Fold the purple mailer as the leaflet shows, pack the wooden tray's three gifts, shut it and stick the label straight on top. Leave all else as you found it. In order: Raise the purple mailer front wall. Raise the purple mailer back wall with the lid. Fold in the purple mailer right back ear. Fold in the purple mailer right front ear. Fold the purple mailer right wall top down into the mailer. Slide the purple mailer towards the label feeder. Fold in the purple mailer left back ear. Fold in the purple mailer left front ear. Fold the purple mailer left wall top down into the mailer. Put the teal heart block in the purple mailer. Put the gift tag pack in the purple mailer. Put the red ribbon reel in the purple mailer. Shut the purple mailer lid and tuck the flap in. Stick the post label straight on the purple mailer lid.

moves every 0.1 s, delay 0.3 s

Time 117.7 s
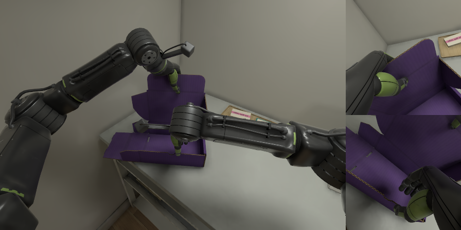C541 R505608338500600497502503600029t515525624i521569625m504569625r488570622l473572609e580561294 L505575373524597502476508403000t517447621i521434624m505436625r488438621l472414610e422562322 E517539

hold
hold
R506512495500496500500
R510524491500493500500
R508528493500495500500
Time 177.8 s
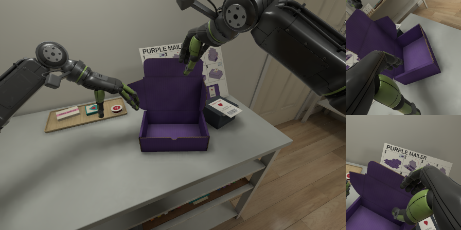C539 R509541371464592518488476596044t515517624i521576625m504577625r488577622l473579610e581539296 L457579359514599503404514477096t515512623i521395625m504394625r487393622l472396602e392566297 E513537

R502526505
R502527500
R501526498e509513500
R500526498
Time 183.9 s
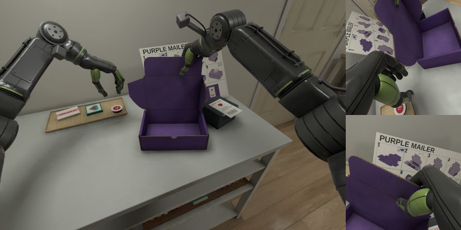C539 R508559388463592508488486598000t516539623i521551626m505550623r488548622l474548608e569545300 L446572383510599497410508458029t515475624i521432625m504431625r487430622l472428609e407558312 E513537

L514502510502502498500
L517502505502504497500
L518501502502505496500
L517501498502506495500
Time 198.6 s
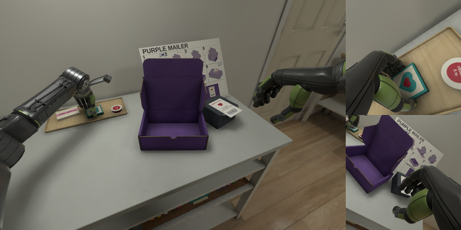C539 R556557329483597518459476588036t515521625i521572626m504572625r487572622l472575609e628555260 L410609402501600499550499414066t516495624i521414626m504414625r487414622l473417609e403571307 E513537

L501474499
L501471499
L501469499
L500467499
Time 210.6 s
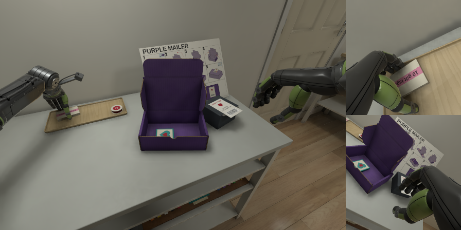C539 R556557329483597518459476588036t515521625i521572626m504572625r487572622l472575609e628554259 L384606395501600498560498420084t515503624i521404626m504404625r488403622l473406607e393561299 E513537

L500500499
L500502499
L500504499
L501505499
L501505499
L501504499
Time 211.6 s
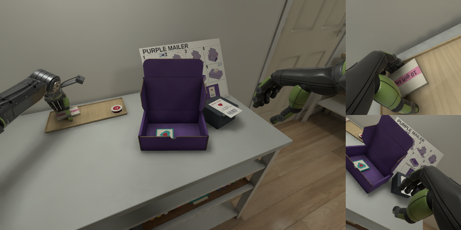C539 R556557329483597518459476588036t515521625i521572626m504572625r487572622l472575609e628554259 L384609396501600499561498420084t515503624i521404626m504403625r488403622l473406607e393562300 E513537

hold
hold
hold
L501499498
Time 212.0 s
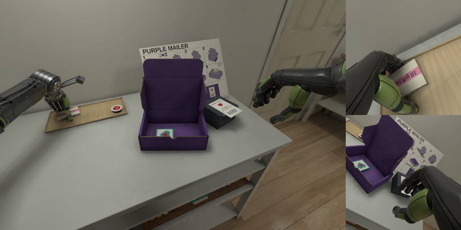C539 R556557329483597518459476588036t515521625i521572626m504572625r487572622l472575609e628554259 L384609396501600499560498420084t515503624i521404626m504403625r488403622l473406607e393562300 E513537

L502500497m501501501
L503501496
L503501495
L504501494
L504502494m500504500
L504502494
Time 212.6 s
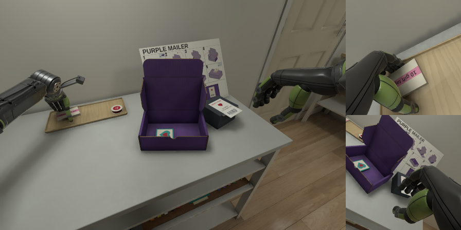C539 R556557329483597518459476588036t515521625i521572626m504572625r487572622l472575609e628554259 L385609395501600499561499420085t515503624i521404626m504401625r488403622l473406607e392562299 E513537

L504503494m500505500
L502504496499500500500
L501504498m500505501
L501504499m499506501
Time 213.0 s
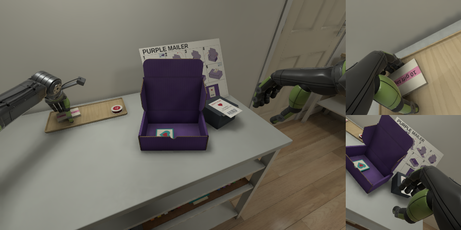C539 R556557329483597518459476588036t515521625i521572626m504572625r487572622l472575609e628554259 L386609393501600500560499420085t515503624i521404625m504402625r488403622l473406607e391563297 E513537

hold
L500504498
hold
Lt500495500i500504500m500508501r500505500l500506502
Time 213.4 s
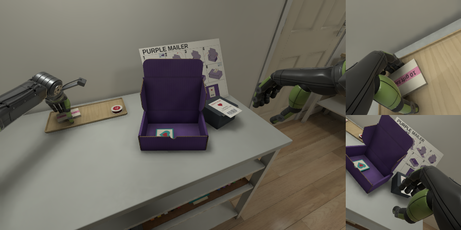C538 R556557329483597518459476588036t515521625i521572626m504572625r487572622l472575609e628554260 L386610393500600500560500420085t515503624i521404626m504403625r488403622l473406607e391563297 E513537

L500501497m500506501
L500498497t500495500i500504500r500505500l499506501
L501498498t500495500i500504500m500505500r500505500l499501499
Lt500495500i500504500m500505500r500505500l499499499
Lt500495500i500504500m500505500r500505500l499497498
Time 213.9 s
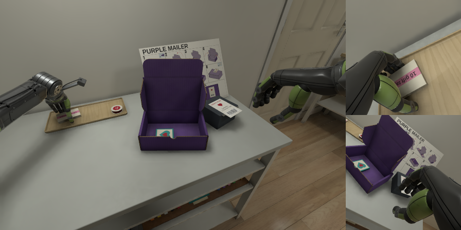C539 R556557329483597518459476588036t515521625i521572626m504572625r487572622l472575609e628554260 L386609393500600500560500420077t515498624i521407625m504405625r488408622l474414610e391562297 E513537

Lt500495500i500505500m500505500r500505500l499497498
Lt500495500i500505500m500505500r500505500l499497498
Lt500496500i500505500m500505500r500505500l499492498
Lt500501500i500499500m500505500r499500500
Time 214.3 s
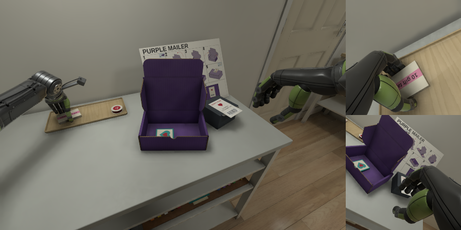C539 R556557329483597518459476588036t515521625i521572626m504572625r487572622l472575609e628554259 L386609393501600499560499420066t515493624i521412625m504411625r488414622l474418611e391562297 E513537

Li500499500m500505500r500499500
Lt500499500i501500500m501500500r500500499
Lt500494500i500503500r500501500
Lt500489500i500505500m500501500
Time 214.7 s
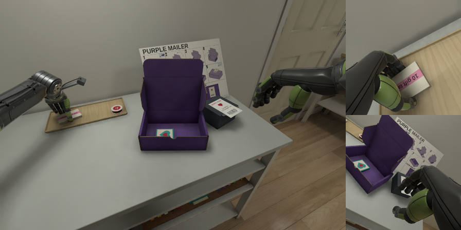C539 R556557329483597518459476588036t515521625i521572626m504572625r487572622l472575609e628554259 L386609393501600499560499420062t515492624i521414625m504416625r487416622l473411609e391562297 E513537

Lt500487500i500506500m500503500r500502500
Li500506500
Lt500489499i500507500m500505499
hold
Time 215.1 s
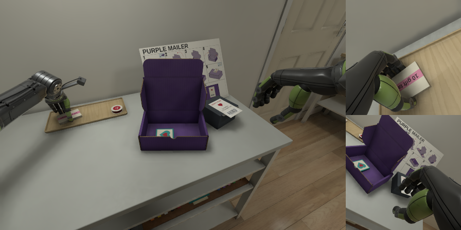C539 R556557329483597518459476588036t515521625i521572626m504572625r487572622l472575609e628554259 L386609393501600499560498420059t515490625i521415625m504416625r487416621l473410609e391562297 E513537

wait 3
L500491499
L500483499
L501477499
L501475499
L501471499
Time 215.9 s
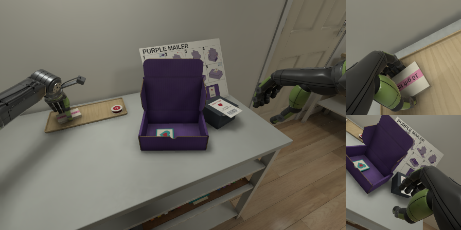C539 R556557329483597518459476588036t515521625i521572626m504572625r487572622l472575609e628554259 L386606393501600499560498420059t515490624i521416626m504416625r487417621l473410609e391562297 E513537

L501467499
L501467499
L503469497500501500500
L518475487500503500500
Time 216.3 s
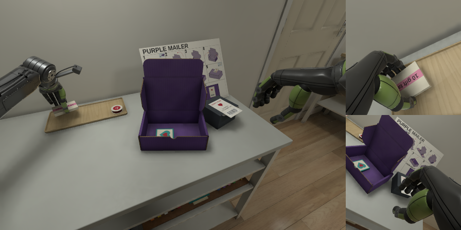C539 R556557329483597518459476588036t515521625i521572626m504572625r487572622l472575609e628554259 L386593393501600499560498420059t515490624i521416626m504416625r487417621l473410609e392558298 E513537

L534482476500505500500e488495485
L540486471500506500500
L541487471500506500500
L541488471500506500500
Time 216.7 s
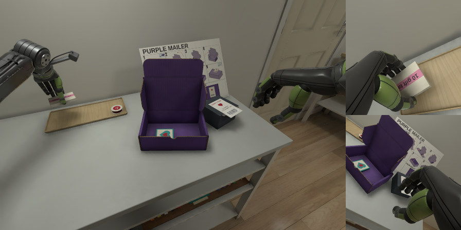C539 R556557329483597518459476588036t515521625i521572626m504572625r487572622l472575609e628554259 L394584388501600499557499418059t515490624i521416626m504416625r487417621l473410609e389555295 E513537

L542488471500506499500
L542488471499506499500
L542490471499506500500
L544493471500507500500e501496501
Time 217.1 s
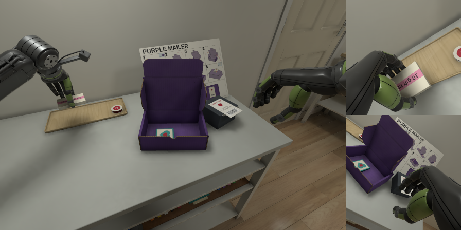C539 R556557329483597518459476588036t515521625i521572626m504572625r487572622l472575609e628554259 L412579376500600500549499413059t515490624i521416626m504416625r487417621l473410609e386555291 E513537

L544495472500507499500e503496504
L544497472499506499500e506498508
L543498473499506500500e509497511
L544499473499506500500
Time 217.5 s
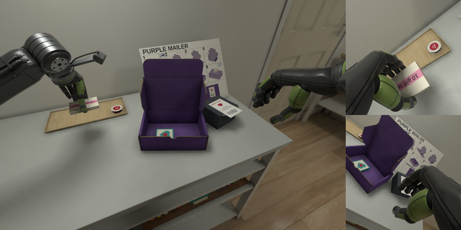C539 R556557329483597518459476588036t515521625i521572626m504572625r487572622l472575609e628555259 L430576364500600500540500408059t515490624i521416626m504416625r487417621l473410609e387554292 E513537

L544498472500506499500
L544498473500507499500
L545499474499507500500e520493520
L546501479499506500500e524486521
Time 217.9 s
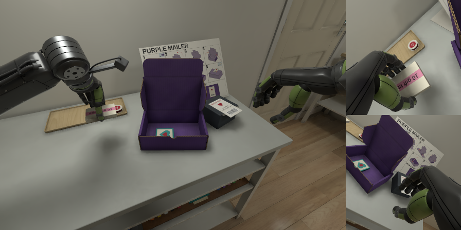C539 R556557329483597518459476588036t515521625i521572626m504572625r487572622l472575609e628554260 L449576352500600499532499405059t515490624i521416626m504416625r487417621l473410609e391552298 E513537

L548502484500506500500t501488499i499506500m500503500r501502500e526479520
L549504491500507500500e532481521
L550506497500507499500e534483520
L549509503500506499500e538490520
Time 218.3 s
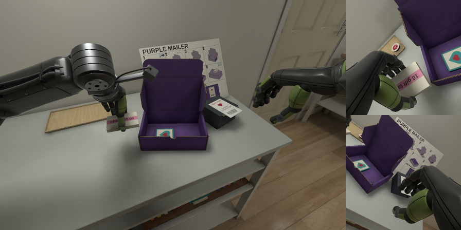C539 R556557329483597518459476588036t515521625i521572626m504572625r487572622l472575609e628554260 L469577343500600499523499403059t516490624i521415626m504416625r488417621l473410609e402547307 E513537

L548509506500506500500e541497520
L548509507500506500500e541501518
L548509507500506499500e542503515
L548509507500506499500t499489500m500504500e541503512
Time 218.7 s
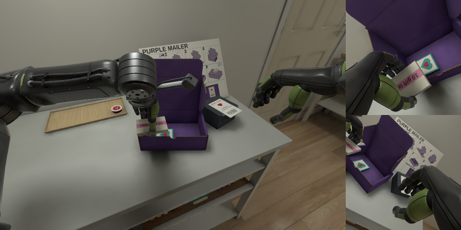C539 R556557329483597518459476588036t515521625i521572626m504572625r487572622l472575609e628554260 L491581345499600498513498401059t516490624i520415626m504416625r488417621l473410609e418542316 E513537

L544509506500506499500e538504509
L527505503501504500500e524503505
Le507500501
hold
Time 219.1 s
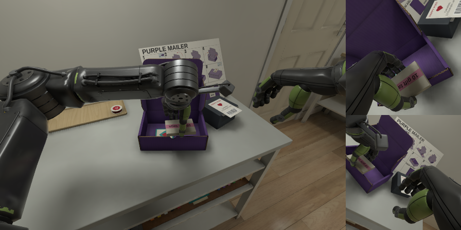C539 R556557329483597518459476588036t515521625i521572626m504572625r487572622l472575609e627554259 L512585348500600498504498400059t516490625i520415626m504416626r488417621l473410609e436543322 E513537

L498499499500500499500
L499500502
L498504516
L497509529
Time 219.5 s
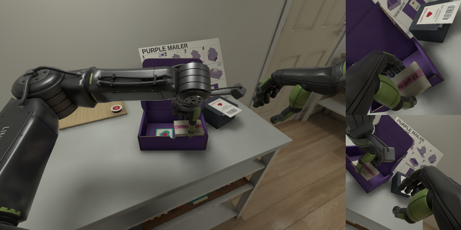C539 R556557329483597518459476588036t515521625i521572626m504572625r487572622l472575609e628554259 L514585349500600499503499400059t516490625i520415626m504416626r488417621l473410609e438543322 E513537

L497514533
L498519529
L499524517
L499528506e499512501
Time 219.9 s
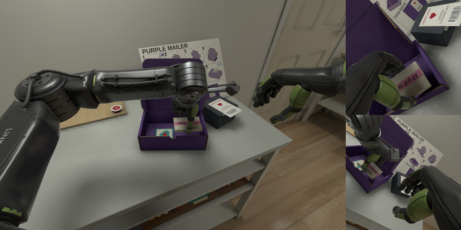C539 R556557329483597518459476588036t515521625i521572626m504572625r487572622l472575609e627554259 L514590361500600498503498400059t516490625i520415626m504416626r488417621l473410609e438546323 E513537

L499528501
L499525500
L499520499
L499514499
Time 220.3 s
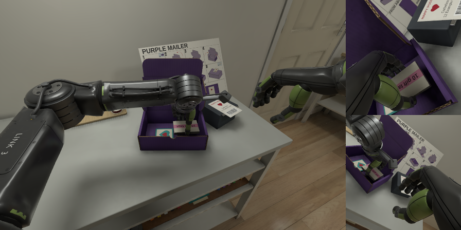C539 R556557329483597518459476588036t515521625i521572626m504572625r487572622l472575609e627554259 L514601364500600498503498400059t516490625i520415626m504416626r488417621l473410609e439552323 E513537

L499507499
hold
hold
hold
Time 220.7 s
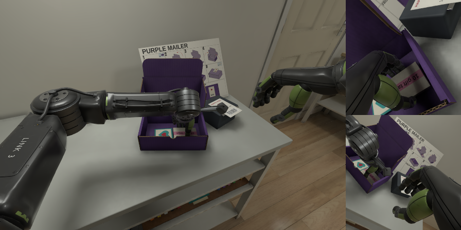C539 R556557329483597518459476588036t515521625i521572626m504572625r487572622l472575609e627554259 L514608364500600498503498400059t516490625i520415626m504416626r488417621l473410609e439556324 E513537

hold
L498499499t499488499i501506500r499502500
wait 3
L499500500
L499502500
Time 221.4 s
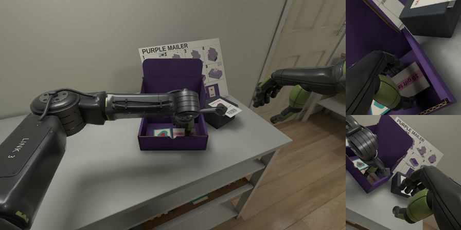C539 R556557329483597518459476588036t515521625i521572626m504572625r487572622l472575609e627554259 L513608364500600498503498400059t515490625i521415626m504416626r487417621l473410609e438556324 E513537

L499503499
L499504499
L499504499
L499499499
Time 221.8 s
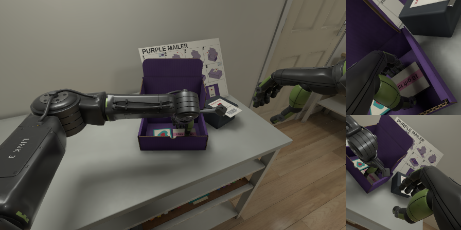C539 R556557329483597518459476588036t515521625i521572626m504572625r487572622l472575609e627554259 L513609364500600499503499400059t515490625i521415626m504416626r487417621l473410609e438556324 E513537

hold
hold
L499499499
hold
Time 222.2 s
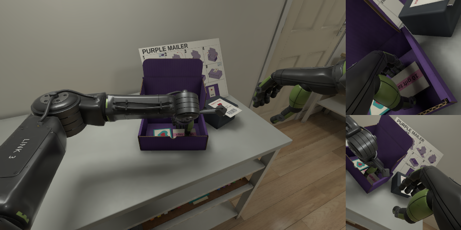C539 R556557329483597518459476588036t515521625i521572626m504572625r487572622l472575609e627554259 L513609364500600499503499400059t515490625i521416626m504416626r487417621l473410609e438556324 E513537

hold
L499499499t500494500i500503500m500502500r500501500
Lt500499500i500501500m500501500r500501500
Lt500502500i500498500m500498500r500498500l500498499
Lt500504500i500496500m500496500r500496500l500496499
Lt500505500i500493500m500492500r500492500l500495498
Lt500505500i500496500m500492500l499498499
hold
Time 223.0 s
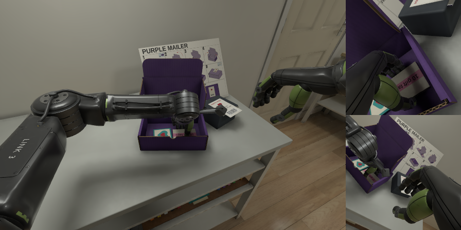C539 R556557329483597518459476588036t515521625i521572626m504572625r487572622l472575609e627554259 L513609364500600498503498400064t515493625i521413626m504414626r487415622l473409609e438556324 E513537

hold
Ll500501501
hold
L499495499m500500499l501500500
